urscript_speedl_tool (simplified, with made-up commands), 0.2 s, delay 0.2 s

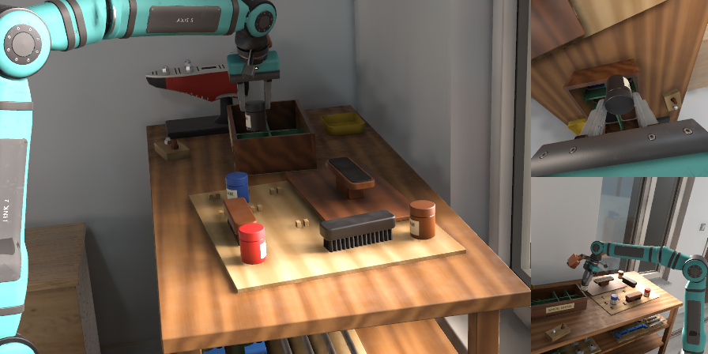R -57 501 1949, -4 95 31, -99 0 -12, 45. Base. Camera 1472, -2 33 94, 100 7 0

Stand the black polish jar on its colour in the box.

speedl(in_tool([-0.037, -0.007, 0.037, -0.15, -0.01, -0.37]), a=5)
rq_move(173)
set_base([0.000, 0.000, 0.00])
